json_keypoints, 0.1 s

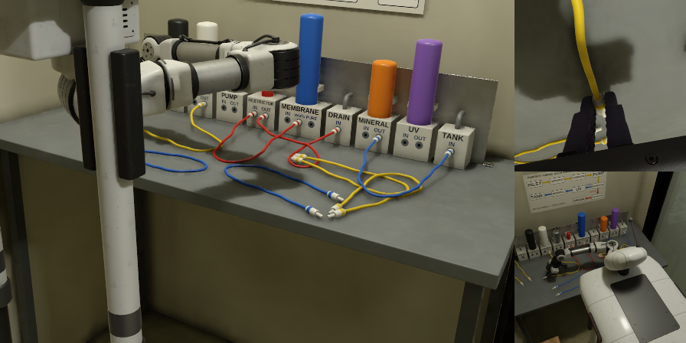R 645 310 33, 1 50 -87, -100 1 0, 12. Base. Camera -470 -717 479, 81 46 -36, 51 -86 4
{"arm": {"points": [644.2, 249.6, 137.4, 661.2, 309.4, 33.5, 629.3, 309.7, 33.3]}, "base": [0.0, 0.0, 0.000]}

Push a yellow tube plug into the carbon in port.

{"arm": {"points": [651.7, 255.1, 172.5, 670.9, 312.9, 68.7, 651.1, 315.8, 68.6]}}
